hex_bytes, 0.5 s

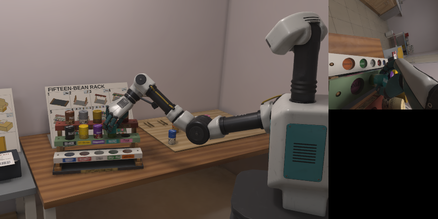R -201 457 1258, -40 88 26, -53 1 -85, 32, tips 16 22 124, 24 69 126, 6 70 125, -10 43 56, -22 42 51. Base. Camera 612, 1 28 96, 100 -4 0

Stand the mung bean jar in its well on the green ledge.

8008008008008008008497F771382380F8BA81580A8AB8198047F58247F77FE824800800800
